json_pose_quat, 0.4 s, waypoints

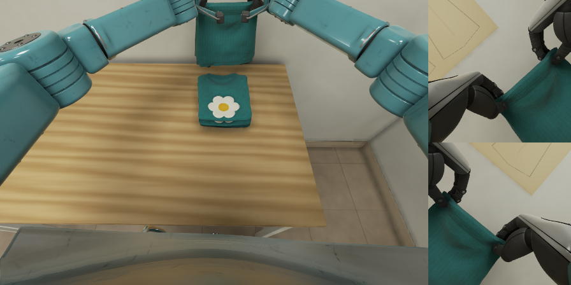R 778 -81 1097, 56 14 -82, 81 11 57, 2, tips 17 42 122, 22 59 125, 4 59 125. L 768 71 1098, 58 -6 -81, -82 2 -58, 2, tips 18 -41 123, 22 -59 126, 3 -57 125. Base. Camera 117 3 1402, 51 2 -86, 5 -100 0
{"right": {"position": [0.778, -0.081, 1.097], "rotation": [0.173, 0.620, 0.725, 0.246], "gripper": 0.002, "thumb": [0.017, 0.042, 0.122], "index": [0.022, 0.059, 0.125], "middle": [0.004, 0.059, 0.125]}, "left": {"position": [0.768, 0.071, 1.098], "rotation": [0.195, -0.661, 0.686, -0.234], "gripper": 0.002, "thumb": [0.018, -0.041, 0.123], "index": [0.022, -0.059, 0.126], "middle": [0.003, -0.057, 0.125]}, "base": [0.000, 0.000, 0.000]}

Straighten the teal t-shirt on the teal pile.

{"right": {"position": [0.779, -0.081, 1.097], "rotation": [0.176, 0.619, 0.724, 0.248], "gripper": 0.000, "thumb": [0.021, 0.074, 0.104], "index": [0.020, 0.033, 0.113], "middle": [0.005, 0.046, 0.118]}, "left": {"position": [0.769, 0.070, 1.100], "rotation": [0.196, -0.661, 0.685, -0.235], "gripper": 0.000, "thumb": [0.021, -0.075, 0.103], "index": [0.019, -0.030, 0.112], "middle": [0.005, -0.044, 0.118]}}
